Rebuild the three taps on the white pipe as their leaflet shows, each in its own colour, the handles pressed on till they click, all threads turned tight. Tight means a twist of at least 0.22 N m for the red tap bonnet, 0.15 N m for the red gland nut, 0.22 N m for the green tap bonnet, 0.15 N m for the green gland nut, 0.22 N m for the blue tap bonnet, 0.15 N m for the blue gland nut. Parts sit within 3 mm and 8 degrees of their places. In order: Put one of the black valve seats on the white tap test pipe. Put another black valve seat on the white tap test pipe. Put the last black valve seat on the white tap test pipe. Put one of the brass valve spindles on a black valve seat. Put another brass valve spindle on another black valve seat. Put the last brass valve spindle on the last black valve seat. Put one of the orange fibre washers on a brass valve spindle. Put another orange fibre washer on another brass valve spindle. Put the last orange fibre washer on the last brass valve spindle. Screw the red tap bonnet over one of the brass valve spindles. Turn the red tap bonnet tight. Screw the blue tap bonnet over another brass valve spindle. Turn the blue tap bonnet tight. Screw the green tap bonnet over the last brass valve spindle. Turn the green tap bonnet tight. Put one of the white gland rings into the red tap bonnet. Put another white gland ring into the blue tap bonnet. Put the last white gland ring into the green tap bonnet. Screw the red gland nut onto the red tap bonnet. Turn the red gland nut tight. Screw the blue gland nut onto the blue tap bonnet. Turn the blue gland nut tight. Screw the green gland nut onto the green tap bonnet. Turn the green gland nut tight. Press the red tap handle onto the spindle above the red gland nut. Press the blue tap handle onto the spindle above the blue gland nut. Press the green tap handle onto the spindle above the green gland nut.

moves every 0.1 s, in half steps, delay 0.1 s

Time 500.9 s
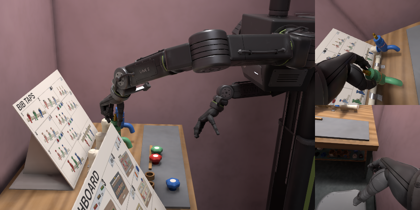C519 R560647582508584447412531536081t513490603i518589604m503590605r489590602l476588586e651587598 L469605513500600498571499430035t513485605i520436606m505437606r492465551l482467546e535531451

L500496500502386502500l501501502
L496494501501374504500r500500502
L496494501499362504500t500496500i500504500m500504500r500499502l500500502
L498496502499354504500t500495500i500505500m500506500e469516592
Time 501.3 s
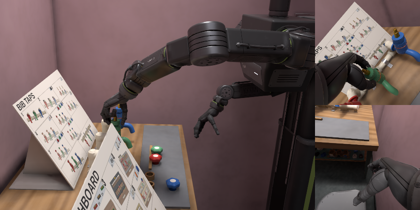C519 R560646582508584447412531536081t513490603i518589604m503590605r489590602l476588586e651587598 L469605512502600500599498484034t512484605i520437605m506437606r492467554l482468549e534529454

L502498502498360502500t500495500i500505500m500506500e471514602
L504496501498400502500t501500500i500505500m500506500
Li500505500m500506500
L504498501498478500500i500505500m500501500
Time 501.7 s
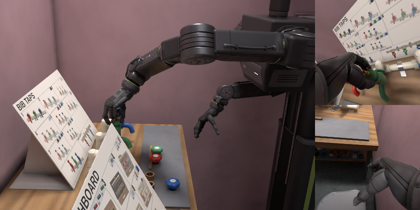C519 R560646582508584447412531536081t513490603i518589604m503590605r489590602l476588586e651587598 L469605513500600501584499555027t510483605i520443605m506443606r492466556l482468550e529532468

Lt502494499i500502499m499503498
Lt502486498i499504499m499506497r500500498l500499498
Lt502484497i499505498m499508497l501500498
L502498500500528498500t501486497i499506498r500500497
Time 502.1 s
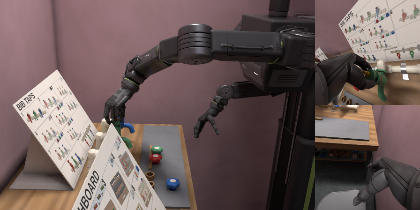C519 R560646582508584447412531536081t513490603i518589604m503590605r489590602l476588586e651587598 L469605513500600500578500562025t512482605i520444606m505444606r492466555l482467550e529532470

L502500500500574500500i499508498m500509497l501499498e512480449
L502500500500616500500r500500498l501500498
L502498500500638500500t501486497r500500498
L504498501500640500500t501484496r500500498l500500498e529488419
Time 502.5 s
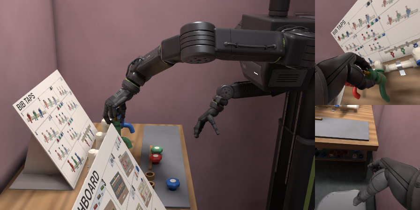C519 R560646582508584447412531536081t513490603i518589604m503590605r489590602l476588586e651587598 L469605513500600500593500535024t511482605i520444605m505445606r492466552l483467547e530530464

L506498501502632500500t501482495i499509497m500509496r500500498l500500498
L506498501502622500500t501481495i499510497m500510496r500500498
L504498499502612502500m500511496r500500498l500500498
L502498500502604502500t501484496m499513495r500499498
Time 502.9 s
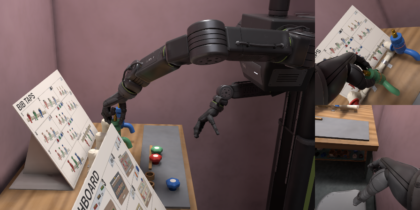C519 R560647582508584447412531536081t513490603i518589604m503590605r489590602l476588586e651587598 L469605513501600499595498469024t511480604i520443606m505444606r492466550l483467545e534528453

L502498500502602502500l500499499
L502498500502612500500
L504498497504628499500
L504498497504638499500m500511496r499499499l500499499
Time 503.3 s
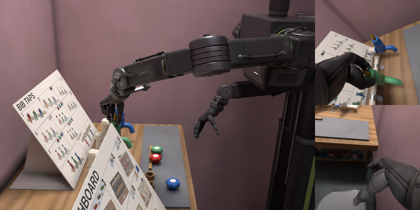C519 R560646582508584447412531536081t513490603i518589604m503590605r489590602l476588586e651586598 L469605513500600497556497417023t512480604i520444605m505444606r492465548l482466544e535538450

L505498497506640499500
L508498498506608499500
L508498498505564497500t499486496i498511497m500510496
Lt499494499i499505499m500504499
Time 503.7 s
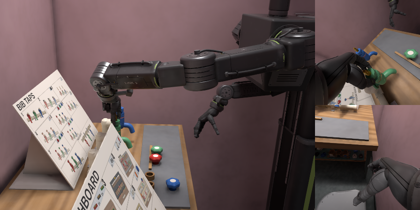C519 R560647582508584447412531536081t513490603i518589604m503590605r489590602l476588586e651587598 L469605513499600499485499401023t513479604i521443606m505444606r491464547l482465543e531548466

L505498497500506498500t501500500i500499500m500500499
L504498497498466500500t501501500i500498500m500499500e508492449
L502500498498422500500t501501500i500498500m500499500
L504498497500384500500t501502500i500498500m500498500
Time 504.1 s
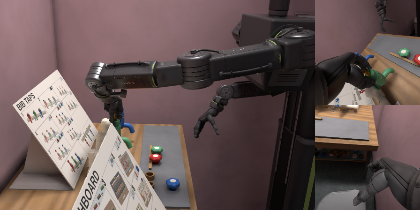C519 R560647582508584447412531536081t513490603i518589604m503590605r489590602l476588586e651586598 L469605513500600499477499403027t512481605i520441606m505442606r491464547l482465543e530549469

L504498497502364502500t500504500i500496500m500496500r500500501l500500501e538446382
L504496501504368501500t500503500m500494499l500500502e522412426
L507496505507380503500i500498499r500501505l500501503
L509496504506394501500m501499499r500501503l501502505e502394502
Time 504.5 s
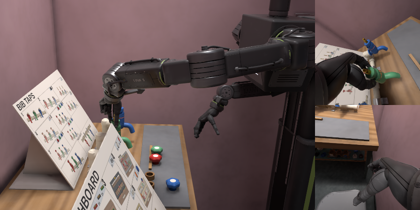C519 R560646582508584447412531536081t513490603i518589604m503590605r489590602l476588586e651587598 L468605512500600497544497410034t512484605i520437606m505438606r491464548l482465544e535541451

L509498502504400501500i499500500l500501503e496436513
L506498501504394501500r500502503l500500503e496482511
L500498500502386502500t500499500i500501500l500500501
L496496501503372504500l501500501
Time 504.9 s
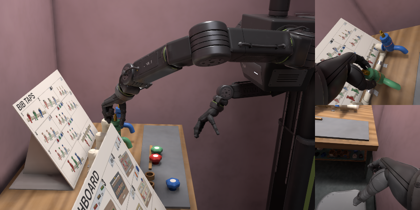C519 R560646582508584447412531536081t513490603i518589604m503590605r489590602l476588586e651587598 L470605513502600498586498450035t512485604i520436605m506437605r491466552l482467548e535529452

L496494501501360504500t500497500i500503500m500502500r500499502l501501502e474518564
L498496500499352504500t500495500i500505500m500505500
L502496502498358502500t500495500l500500501e470504606
L504498501496396503500t501500500i500505500m500505500
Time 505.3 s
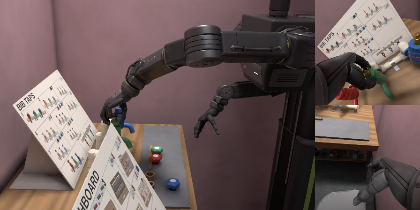C519 R560646582508584447412531536081t513490603i518589604m503590605r489590602l476588586e651587598 L469605513501600501598499521031t512483605i520439605m506439605r491467555l482467550e531532459

Lt502500500i500505500m500505500
L502498500498476500500i500505500m500505500
L504498499t501497500i500501500m500501500
Lt501489498i499502499m499502499r500500499l500500499
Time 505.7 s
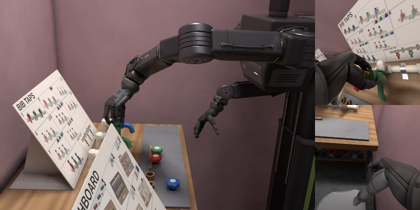C519 R560647582508584447412531536081t513490603i518589604m503590605r489590602l476588586e651587598 L469605513500600500579500562027t512484605i520444606m506444606r491466555l482467550e529532470

Lt501482496i499505498m499505497r500500497l501500498
L502500500500524500500t501480494i499508497m499508496e503490485
L502500500500568500500t501482495i499509497m500509496l501500498
L502498500500612500500i499510497m500510497r500500498l501500498e521476422
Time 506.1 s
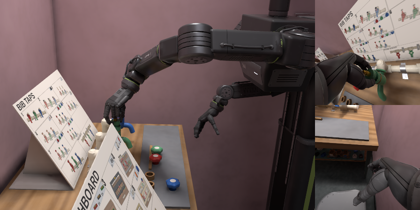C519 R560646582508584447412531536081t513490603i518589604m503590605r489590602l476588586e651587598 L469605513500600500580500560024t512480604i520444605m505443605r491466553l482467548e529531470

L502498500500636500500t502482495r500500498
L502498500500640500500m500509497r500500498l500500498
L504498499500634500500e524486438
L504498499502624500500r500500498l500500498
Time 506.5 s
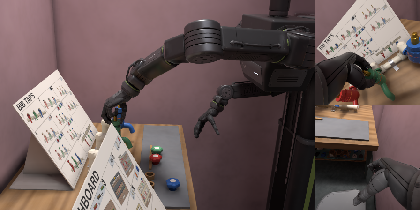C519 R560646582508584447412531536081t513490603i518589604m503590605r489590602l476588586e651587598 L469605513501600500600499508023t512480604i521445605m505444605r492466551l483467547e532528458

L504498499502614502500
L502496500503606504500
L502496500503602504500t501484496m500511496r500499498l500499499
L502496498502612502500
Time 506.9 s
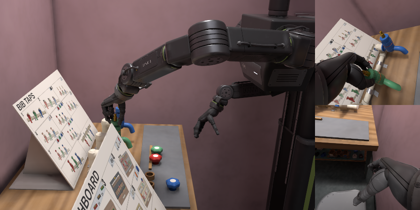C519 R560647582508584447412531536081t513490603i518589604m503590605r489590602l476588586e651587598 L469605513501600498578498437023t511479604i521444605m505443605r492467549l482467545e535529451

L502498498504624499500
L502498498504636497500
L502498500505640497500
L504498499506612499500i497511497r500499499l500499499
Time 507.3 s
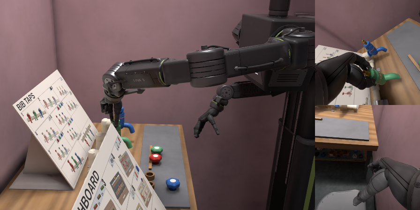C519 R560646582508584447412531536081t513490603i518589604m503590605r489590602l476588586e651587598 L469605513500600497532497405023t512480604i521444605m506444605r492466548l482466544e534545455

L506498501506570499500t499485496i497511497m500509497r500499500
Lt499493499i499505499m500504499
L506498499500508500500t500499500i501499500m500499500r500501500l500501501
L502498498498470500500t500501500i501498500m500499500r500501500l500501501e509492453
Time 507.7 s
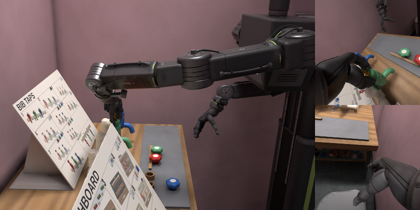C519 R560647582508584447412531536081t513490603i518589604m503590605r489590602l476588586e651587598 L469605513500600501474501403024t512480604i520444605m506443605r492465547l482465543e530549471

L502498498498424500500t501501500i501497500m500498500
L502498498498386500500t501502500i500497500m500498500
L504498497502366500500t501503500i500497500m500496500e536448383
L504496501504368501500i500497500e524412424
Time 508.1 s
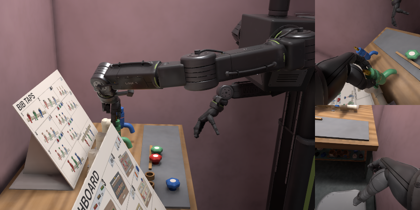C519 R560647582508584446412531536081t513490603i518589604m503590605r489590602l476588586e651587598 L468605513500600497505497400029t513482605i521440605m506441605r492466548l481466544e532547459

L507496503507380503500
L507496503507394503500t500501500i500499500r500500501l501500501e501388504
L508498500504400501500i499500500r500500503l500500501e497426515
L506498501504398499500r500501503l501501504e496472513
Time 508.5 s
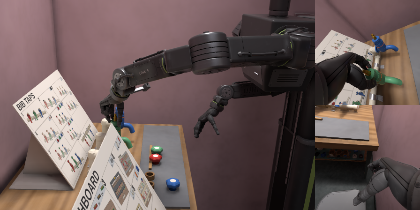C519 R560646582508584447412531536081t513490603i518589604m503590605r489590602l476588586e651587598 L469605513500600498568499427034t513484605i521437605m506438605r492466548l482466544e535532451

L502498502502390502500t499500500r500500505
L498496500501376504500
L496494499499364504500t500498500i499502500m500502500r500500504l500500503
L496494501499354504500t500495500i499505500m500505500e471522581
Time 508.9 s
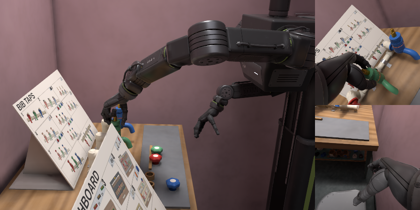C519 R560646582508584447412531536081t513490603i518589604m503590605r489590602l476588586e651587598 L469606513502600500597498478034t513485605i520437605m506438605r492466553l482467548e534529454

L500496500498354502500t500495500i500505500m500506500e469518602
L502496502498388502500t500498500i500505500m500506500
L504498501498432500500t501500500i500505500m500506500
L504498501498470500500i500505500m500506500
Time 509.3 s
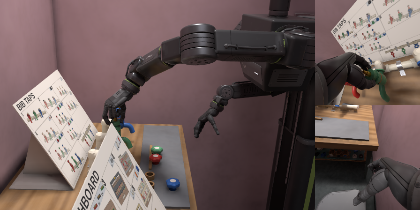C519 R560647582508584447412531536081t513490603i518589604m503590605r489590602l476588586e651587598 L469605513500600501585499552027t511483605i520442605m506443606r492467555l482467550e529532467

Lt501498500i500502500m500502500
Lt502490498i500503499m499504498
Lt502483496i499505498m499506496r500500498l500500498
L504500501500518500500t502479494i499509497m499510495e502488491
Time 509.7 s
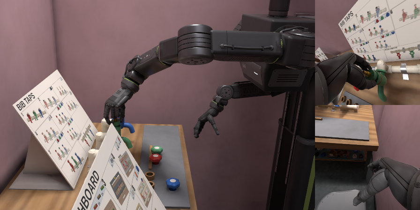C519 R560646582508584447412531536081t513490603i518589604m503590605r489590602l476588586e651587598 L469605513500600500578500562026t511484605i520445606m506445606r492467555l482467550e529532470

L502500500500560500500t502481495r500500497l501500498
L500498500500604500500i498510497m500511496l501499498
L502498500500632500500r500500498e527484409
L502498500500640500500r500500498l500500498
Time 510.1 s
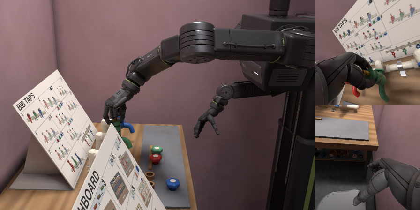C519 R560646582508584446412531536081t513490603i518589604m503590605r489590602l476588586e651587598 L469605513500600500591500540023t511481604i520444605m505445605r492467552l483467547e530530465

L504498499500634500500e526488434
L504498501502626500500r500500498l500500498
L504498501502614500500
L502498502502606502500
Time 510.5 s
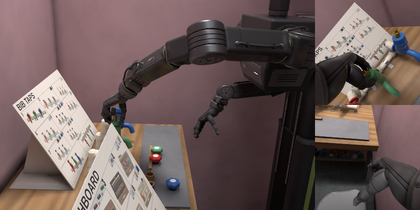C519 R560647582508584447412531536081t513490603i518589604m503590605r489590602l476588586e651587598 L469605513501600499594498466023t512480604i520444605m506444605r492467550l482467545e534528454

L502498502503600504500i499511497r499499498l500499498e511592473
L502498500505578503500
L502498498504548501500t501484496i499509498m499509497
Lt500492499i499504499m500504499r500500501l500500501e505536495
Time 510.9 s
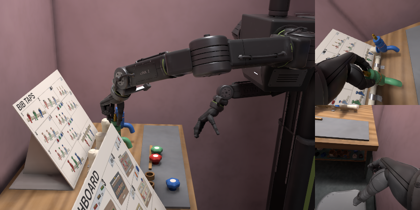C519 R560646582508584447412531536081t513490603i518589604m503590605r489590602l476588586e651587598 L469605513500600499562499421023t512481604i520444605m506445605r492466548l482465543e536538449

Lt499500500i499500500m500499500
L502500500500476500500t500501500i500499500
L502500498500442500500t500502500i500498500m500498500
L504500497500412500500t500502500i500498500m500498500
